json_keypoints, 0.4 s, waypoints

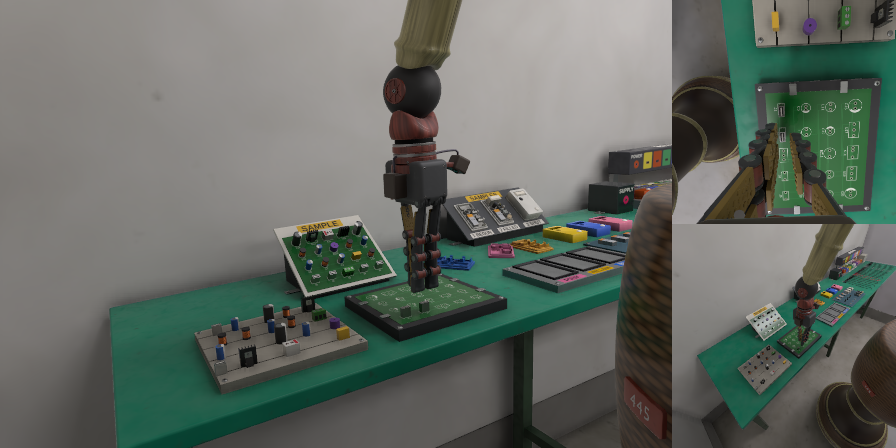R 369 -301 878, 0 0 -100, 50 -87 0, 14. Base. Camera 438 401 1111, 8 -98 -20, -100 -6 -7
{"arm": {"points": [369.8, -301.3, 998.1, 361.1, -286.5, 878.1, 377.9, -315.8, 878.1]}, "base": [0.0, 0.0, 0.000]}

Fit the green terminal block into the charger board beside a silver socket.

{"arm": {"points": [515.3, -301.9, 995.5, 504.9, -284.6, 875.6, 524.4, -318.5, 875.4]}, "base": [0.2, 0.0, 0.000]}
